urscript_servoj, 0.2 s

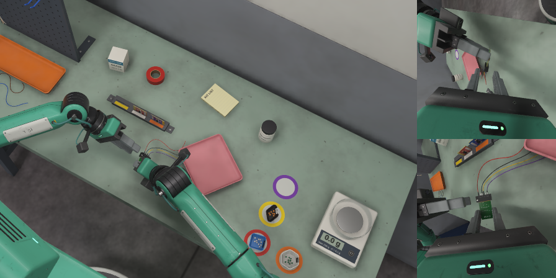R joints 46 34 -70 113 -125 54 69, 505 20 73, 21 64 -74, 9 -76 -64, 27. L joints 31 37 -43 108 -101 63 -131, 535 69 97, 10 -76 -64, -8 63 -77, 30. Torso joints 724. Camera 64 -340 1494, 40 15 -91, 48 -88 6
servoj([0.7977, 0.5901, -1.2270, 1.9696, -2.1746, 0.9397, 1.2075]) # right
rq_move(193) # right
servoj([0.5337, 0.6430, -0.7470, 1.8842, -1.7653, 1.1007, -2.2784]) # left
rq_move(185) # left
set_torso([0.724])

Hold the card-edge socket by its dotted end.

rq_move(253) # right
servoj([0.5336, 0.6307, -0.7555, 1.8729, -1.7754, 1.0951, -2.2808]) # left
